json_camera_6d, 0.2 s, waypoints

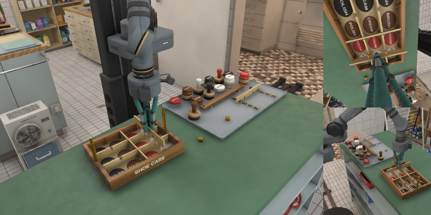R -44 68 884, 5 85 53, -91 -18 38, 10. Base. Camera 602, -5 -85 -53
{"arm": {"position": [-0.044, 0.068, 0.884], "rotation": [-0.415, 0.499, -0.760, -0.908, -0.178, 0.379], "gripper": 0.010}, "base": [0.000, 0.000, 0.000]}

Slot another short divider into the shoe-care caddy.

{"arm": {"position": [-0.044, 0.073, 0.888], "rotation": [-0.416, 0.493, -0.764, -0.908, -0.183, 0.376], "gripper": 0.008}, "base": [0.000, 0.000, 0.000]}
